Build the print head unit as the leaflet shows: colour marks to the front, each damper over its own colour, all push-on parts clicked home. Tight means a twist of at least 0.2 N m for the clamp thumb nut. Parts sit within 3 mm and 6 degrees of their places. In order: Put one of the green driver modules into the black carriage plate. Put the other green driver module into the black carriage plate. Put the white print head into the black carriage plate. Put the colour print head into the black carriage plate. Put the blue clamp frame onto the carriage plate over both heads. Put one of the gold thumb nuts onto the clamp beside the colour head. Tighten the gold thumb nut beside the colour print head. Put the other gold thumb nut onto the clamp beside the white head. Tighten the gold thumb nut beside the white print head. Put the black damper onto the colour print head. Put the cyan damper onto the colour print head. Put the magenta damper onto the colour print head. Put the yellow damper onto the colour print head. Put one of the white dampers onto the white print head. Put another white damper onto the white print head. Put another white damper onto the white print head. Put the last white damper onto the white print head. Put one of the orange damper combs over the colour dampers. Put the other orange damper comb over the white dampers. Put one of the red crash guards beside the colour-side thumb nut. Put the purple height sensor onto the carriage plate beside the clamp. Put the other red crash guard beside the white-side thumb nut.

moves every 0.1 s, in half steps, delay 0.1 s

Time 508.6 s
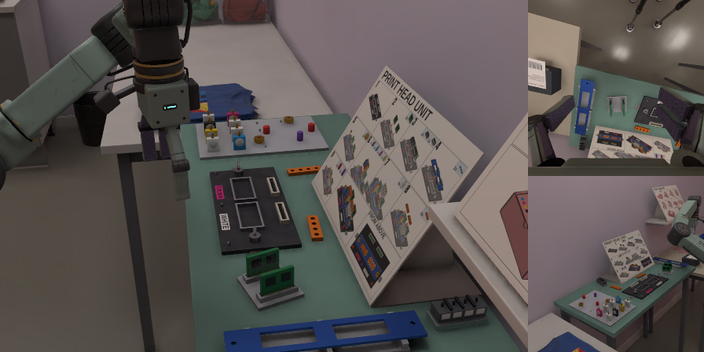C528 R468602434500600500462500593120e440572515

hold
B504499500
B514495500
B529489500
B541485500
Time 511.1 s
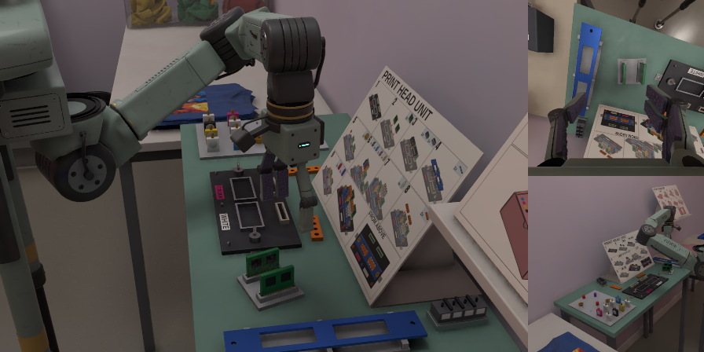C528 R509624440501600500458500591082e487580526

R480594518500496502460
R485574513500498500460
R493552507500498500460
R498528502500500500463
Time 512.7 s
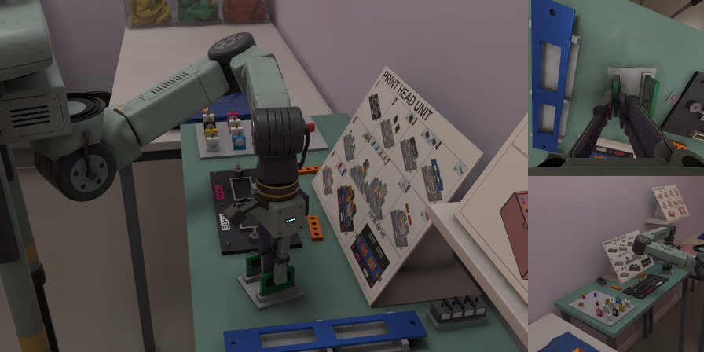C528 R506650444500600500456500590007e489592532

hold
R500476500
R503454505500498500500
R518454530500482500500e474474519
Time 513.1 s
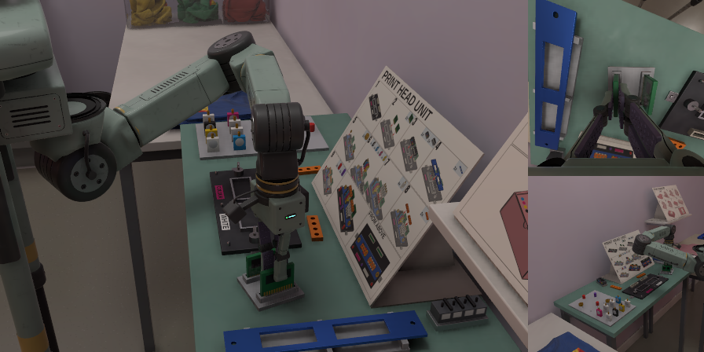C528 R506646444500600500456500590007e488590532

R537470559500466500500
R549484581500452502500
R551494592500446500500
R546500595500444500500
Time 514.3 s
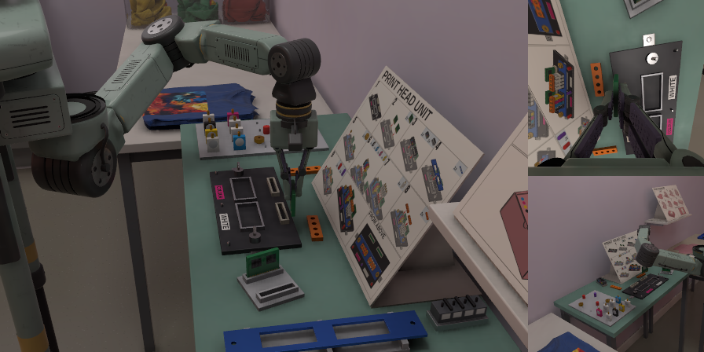C528 R512642501501600500400501493007e447590564

R479530530502482502500
R492524511
R500510502500498500500
hold
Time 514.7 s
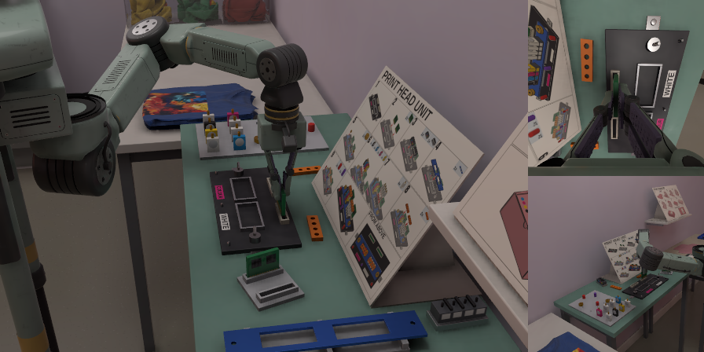C528 R509646505500600500401500484007e443592566

hold
hold
R500504500500502498500
R502506500
R502508500502502498500
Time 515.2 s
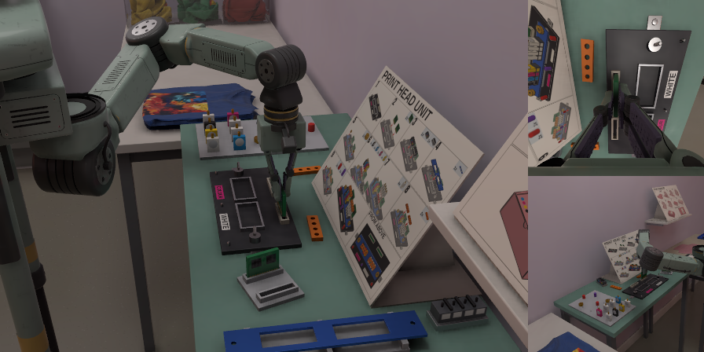C528 R509647505501600500401501485007e442592566

R502510498
R500512498
R500512500
R500514500
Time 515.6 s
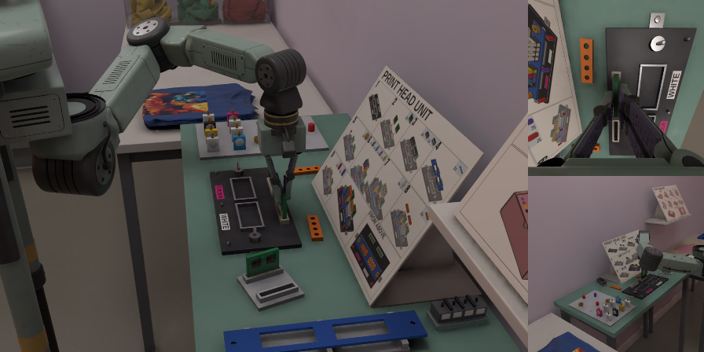C528 R510648505501600501401502485007e443592566

R500518500
R500520500
R500522500
R500520500
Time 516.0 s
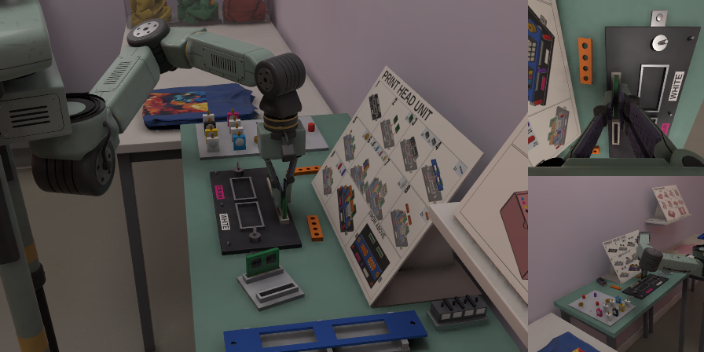C528 R509650505502600501401502485007e443593566

R500524500
R502502500500500500500
R500502500
hold
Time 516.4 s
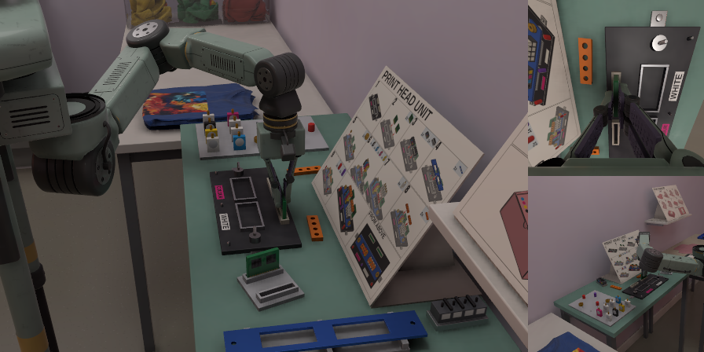C528 R509650505501600501401502485007e442593566

hold
hold
hold
R500502500500500502510
R500502498502500502508
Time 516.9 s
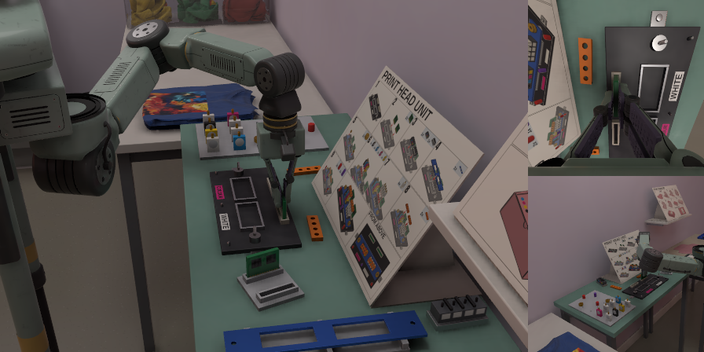C528 R509650505502600501401502485007e442593566

hold
R500500500
hold
hold
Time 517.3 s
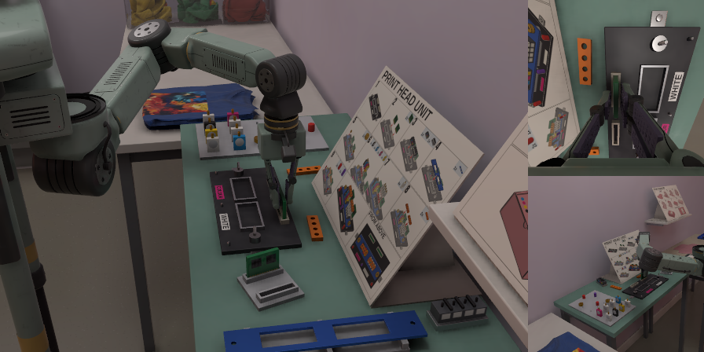C528 R509650505501600501401501485015e443593566

hold
R500478500
R500456498498500500503
R500446492500508500500
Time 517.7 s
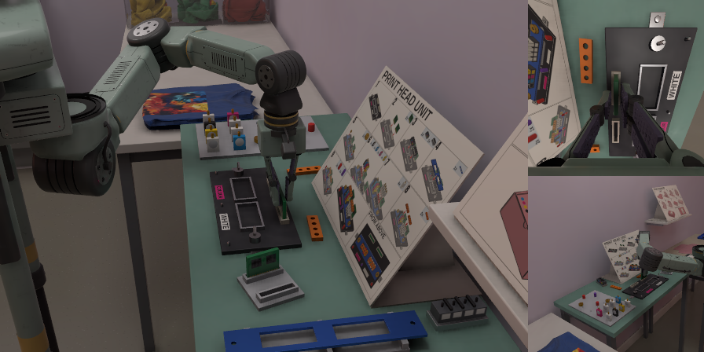C528 R509646505501600501401501485015e443591566

R500450482500518500500
R497470456500536500500
R490488431500552500500
R484500417500560502500
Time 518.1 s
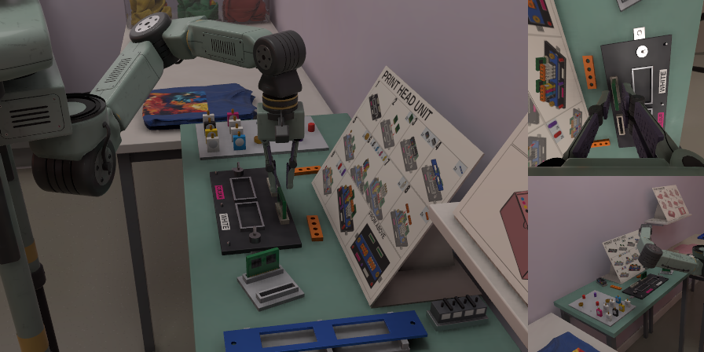C528 R508639496502600501400502510018e448589563

R483500415500564502500
R482498417500562502500
R483498415500562502500
R483498415498562500500
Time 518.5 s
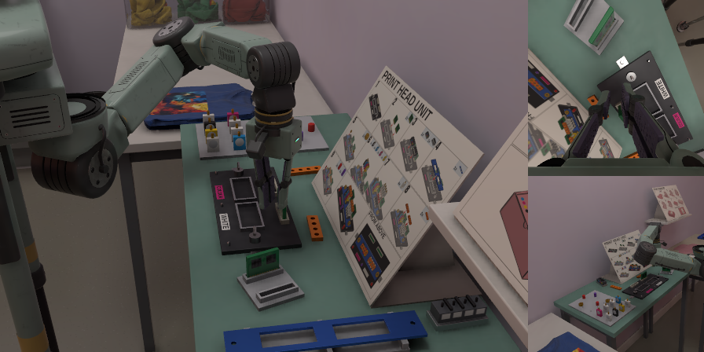C528 R505638478500600501415500553018e462590557

R483500415498562500500
R484500419500560502500
R484502421500558502500
R489514445500540500500
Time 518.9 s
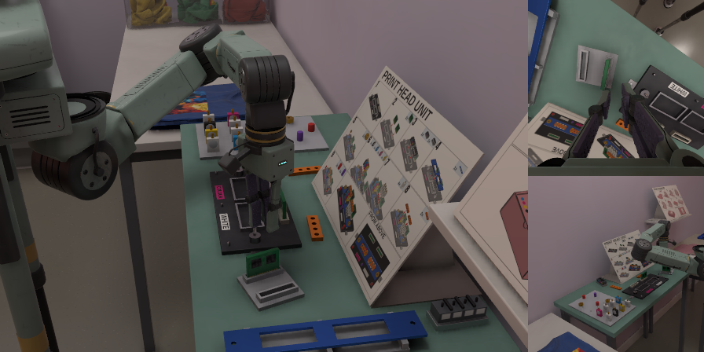C528 R501638460500600500447500585018e477592546

R494524468498524500500
R497518487
hold
R500500500500500500500
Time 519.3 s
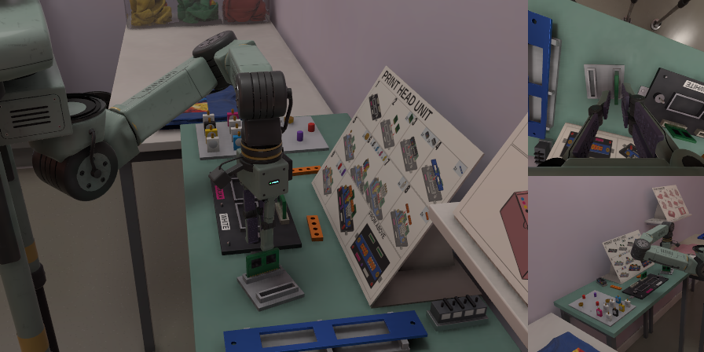C528 R500642456500600500456500590018e480594544

hold
R500504500
R500518500
R498534500
R498540500
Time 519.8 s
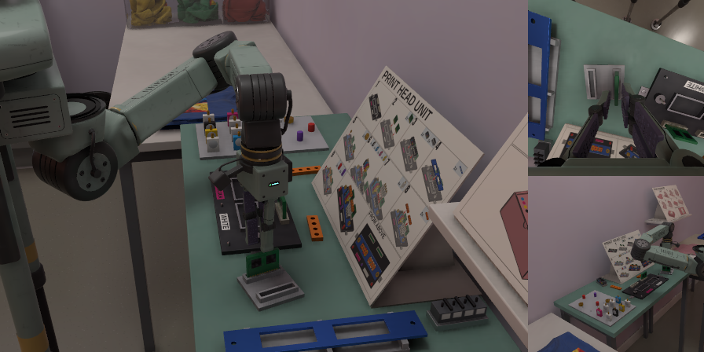C528 R500644456500600500457500590018e481595544

R500536500500500500482
R500522500
hold
R500502500
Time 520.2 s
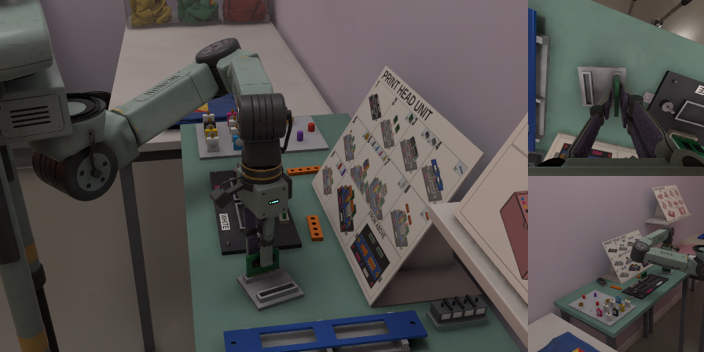C528 R500651456500600500457500590008e481598544

hold
hold
R500476500
R499450504500498500500
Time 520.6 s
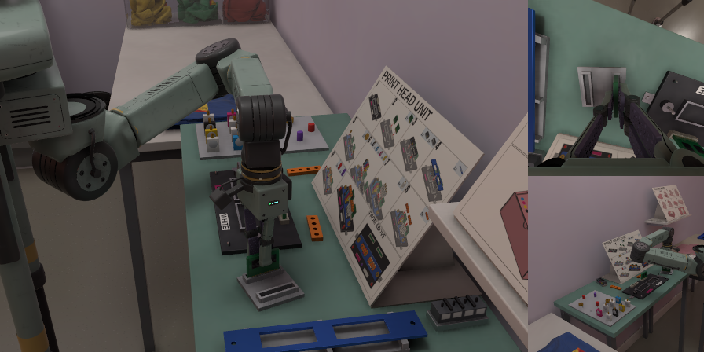C528 R500650456500600500457500590007e481597544

R499438526500488500500
R498444551500476500500
R496466581500462500500
R495488603502452500500
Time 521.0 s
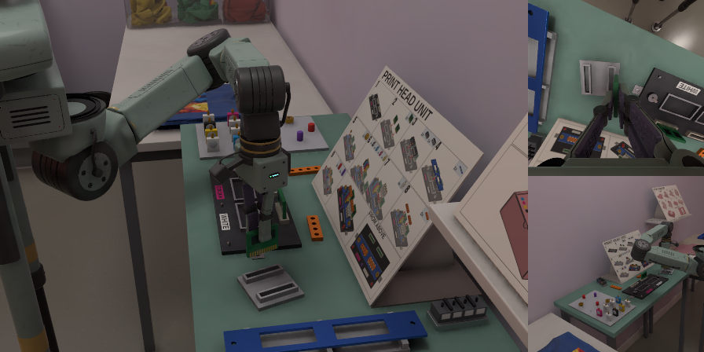C528 R500638463500600499446501584007e472593551

R497498614500446502500
R497500612500446502500
R501502613502446500500
R506500611502446500500e404502538
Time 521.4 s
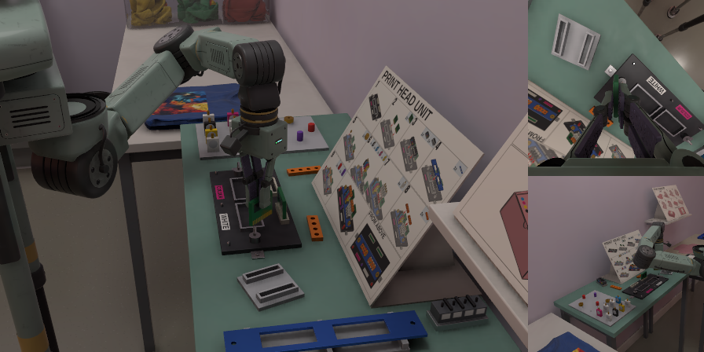C528 R499638487500600499418501557007e450596564

R509500614502444500500
R514500611502446500500
R518500612502446500500
R521502608502448500500
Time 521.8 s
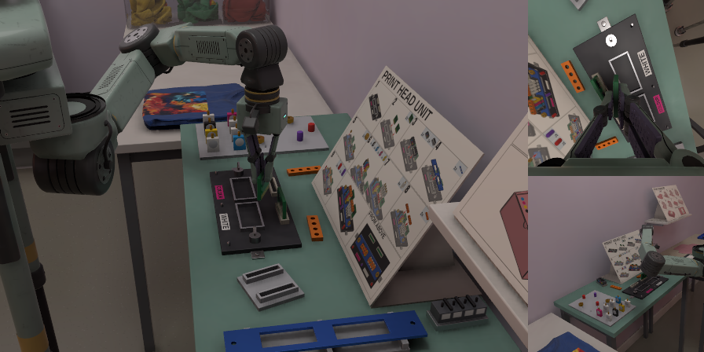C528 R501638511500600499402500520007e433597569

R520512602502450500500
R517526587502458498500
R511538555502474498500
R504540519502490498500
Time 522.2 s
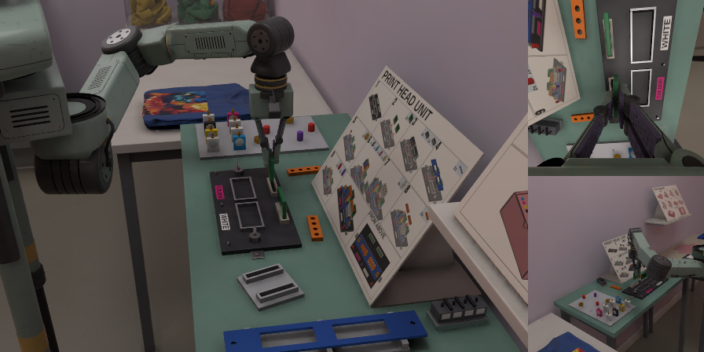C528 R505641531500600499401500487007e426599571

R502528502
R500510498500500500500
R500502500
hold
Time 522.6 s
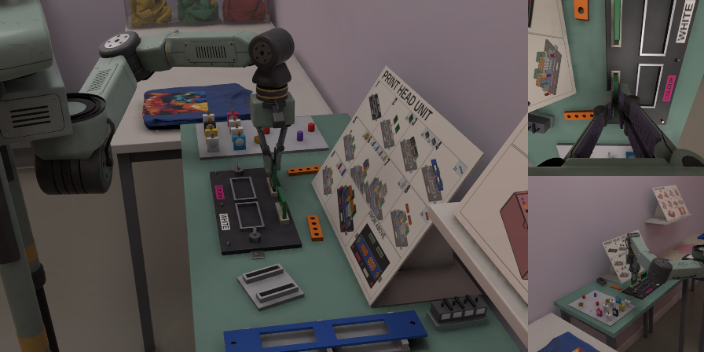C528 R505646532500600500401500484007e425601571

hold
hold
R500502498
R503504496502502498500
R502506498
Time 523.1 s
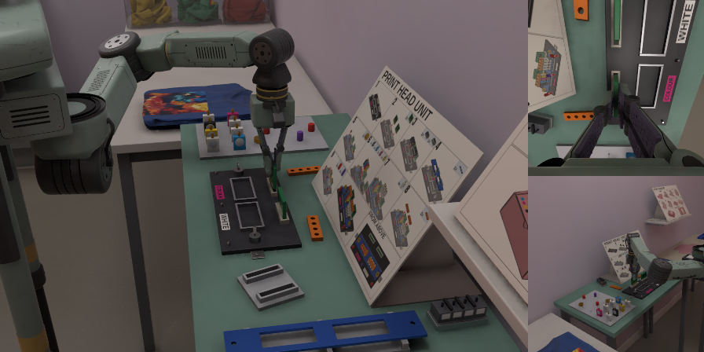C528 R506647532500600500401500485007e426601572

R500510498
R500512500
R500512500
R500512500
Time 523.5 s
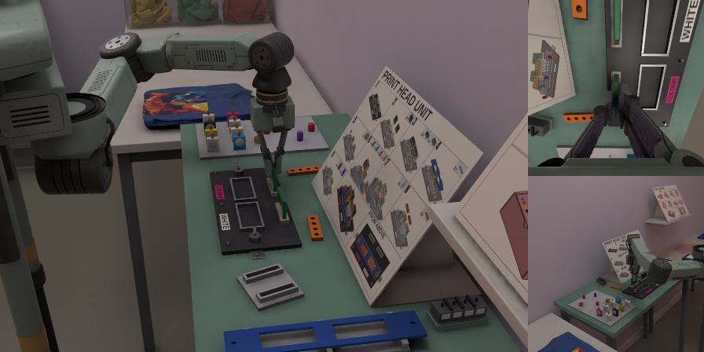C528 R506648532501600501401501485007e426602572

R500516500
R500518500
R500520498
R500524498
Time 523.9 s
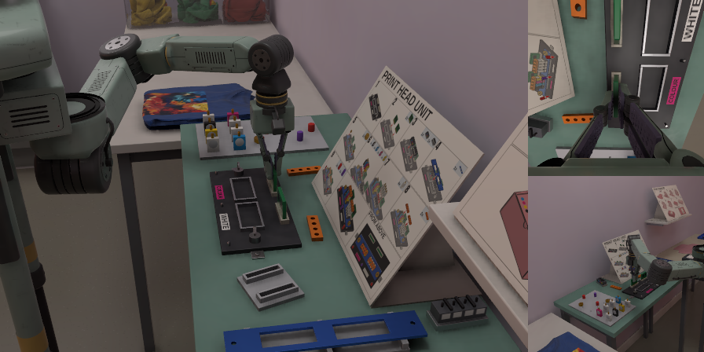C528 R506650532501600501401501485007e425602572

R500522498
R500524498500500500500
R502502500
hold
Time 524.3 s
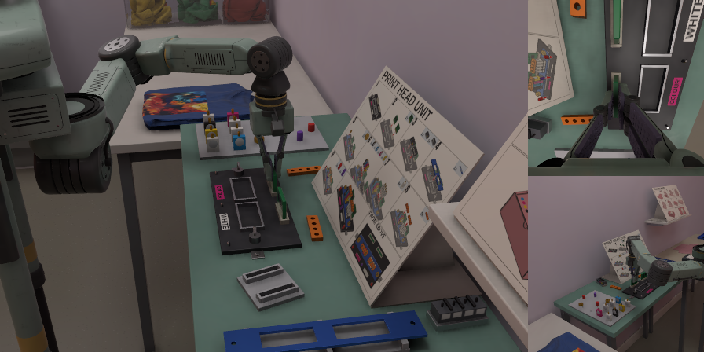C528 R506650532501600500401501485007e425603572

hold
R500502498
hold
hold
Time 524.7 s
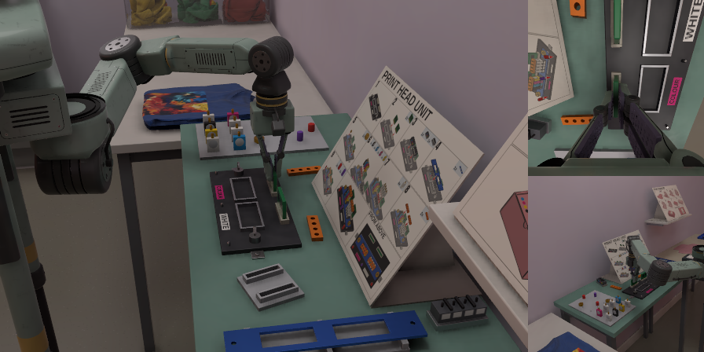C528 R506650532501600500401501485007e425603572

R500500500500500500500
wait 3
R500500500500500500510
R500500500500500500508
hold
hold
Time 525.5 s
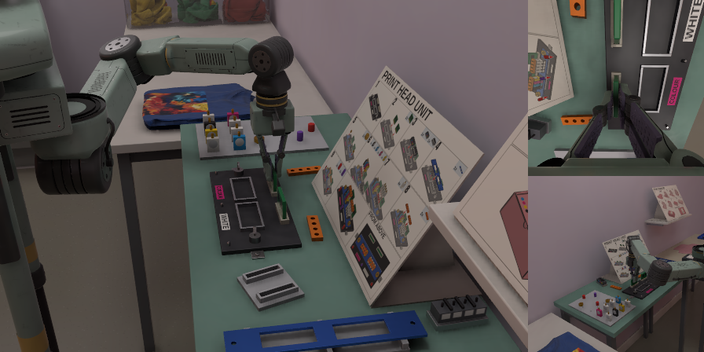C528 R506650532501600500401501485014e425603572

hold
hold
R500476500
R501454494500500500540
R503444476502500500540
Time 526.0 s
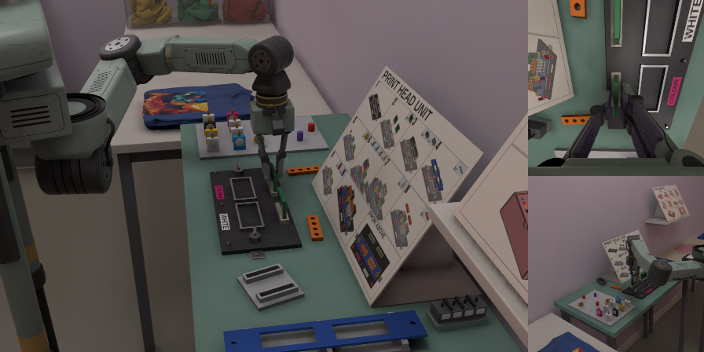C528 R506647532501600500401501485015e425600571

R508452453502500500540
R512470423504498501540
R514490403504498501540
R516500391504498501540
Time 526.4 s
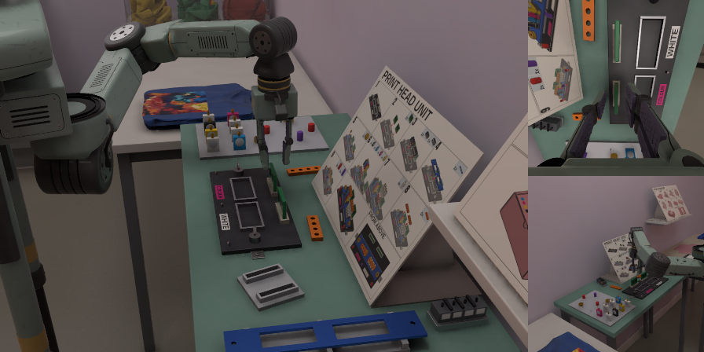C528 R507639520501600503401501485040e435592568

R517502387502498500540
R517502389502500500537
R517502389502500500500
R516502391502498500500e594488448
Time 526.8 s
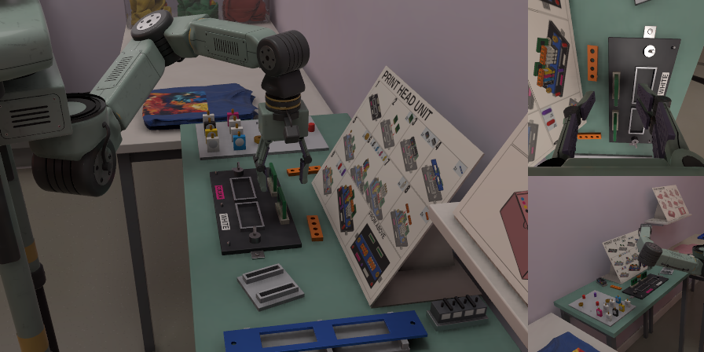C528 R511639496500600505401501484076e453585559

R516502391502498500500e599504445
R516502391502498500500e595500436
R516502391502498500500e587492426
R517502389502500500500e592510421
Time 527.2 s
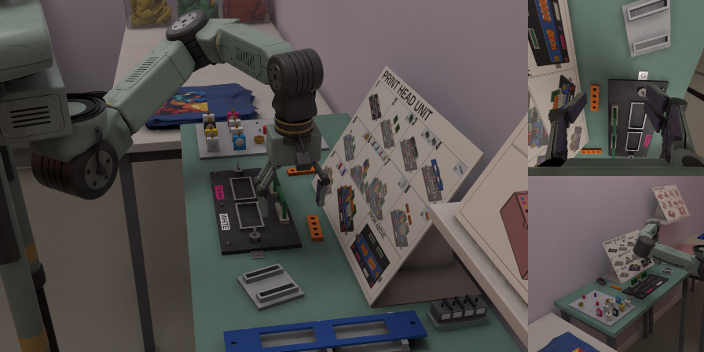C528 R514639473499600508402501482091e474584545

R517502389502500500500e587512414
R518502393504498501500e571498411
R520502392
R527502397502500500500
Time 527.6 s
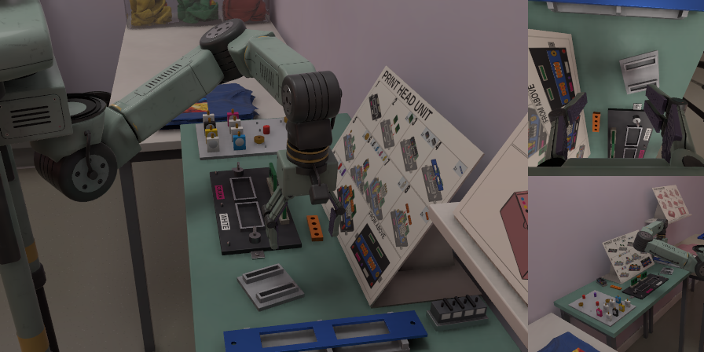C528 R518639449498599511402500481091e490585525

R538502406502500500500
R554504417502498500500
R567504430502498498500
R579504453502500498500
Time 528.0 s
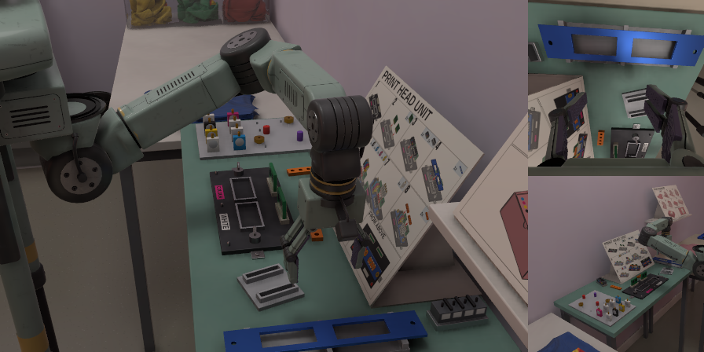C528 R527640430497599513402499480091e499586504

R586504471
R586506491500500498500
R585506503502500498500
R588506510e509510457
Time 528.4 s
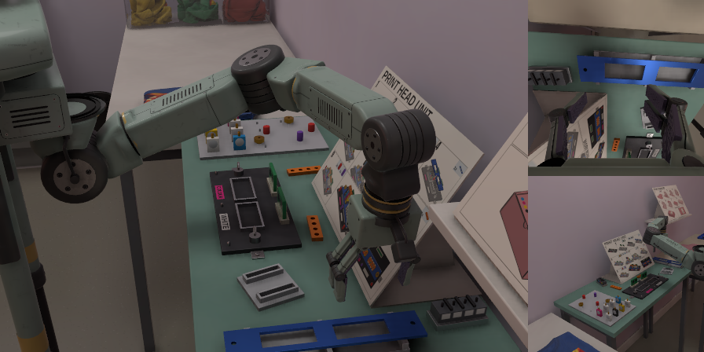C528 R544641424496599515402499480091e503589492

R585506513e506508460
R584504517500500498500
R584504519
R584506517
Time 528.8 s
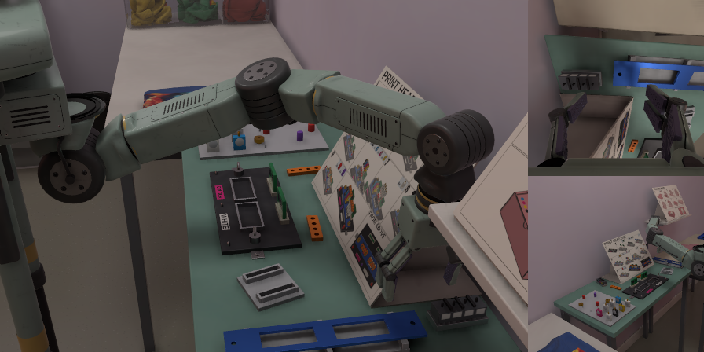C528 R561642426496599516402499480091e504592481

R580508516502500498500
R560518514
R539528510
R519522508
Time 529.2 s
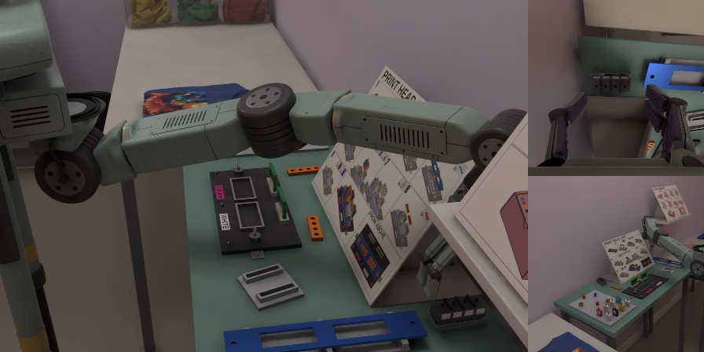C528 R575645428495598517402499479091e504598468

hold
hold
R502498502
hold
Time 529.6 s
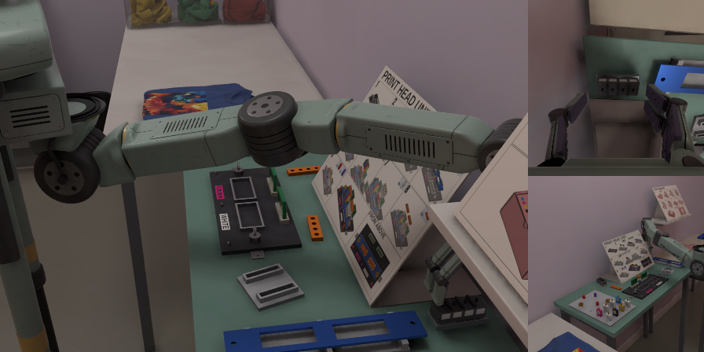C528 R577647429496598517402500480091e505599468

R500502500
R496518499
R494536501500502500500
R496544501
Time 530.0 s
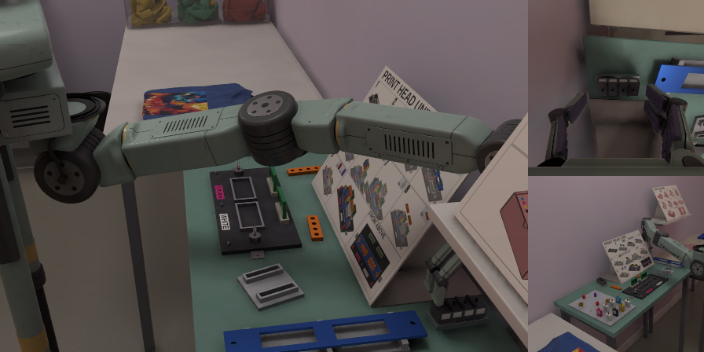C528 R576649429496598517402500480091e505600471

R498540502500500500478
R500524500
R502510500
hold
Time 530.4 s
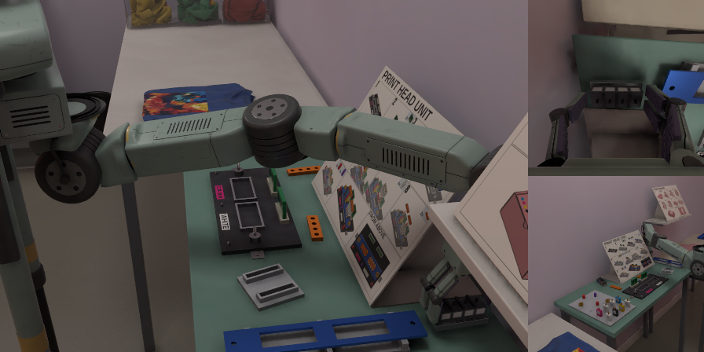C528 R576656429497598517402500480084e506602472

hold
hold
hold
hold
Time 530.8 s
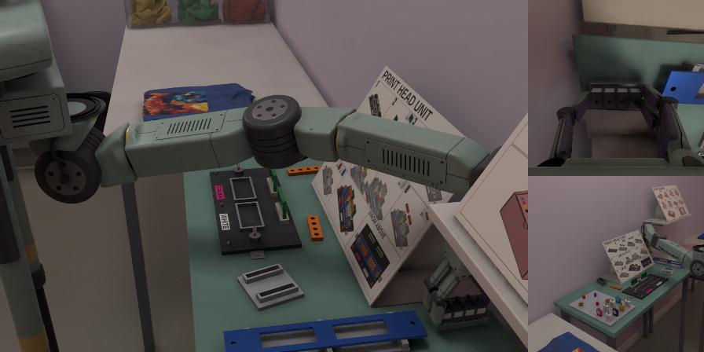C528 R576656429497598517402500480078e506602472

R496476501500502500500
R488452500500504500500
R460446496500514500500
R428460491500526500500
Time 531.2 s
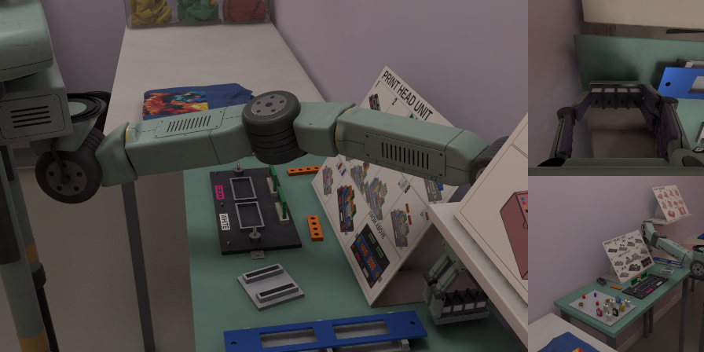C528 R574650429497598517402500482078e505598476

R404476492500534500500
R393488494500536502500
R388494499499540504500
R388496510499544504500
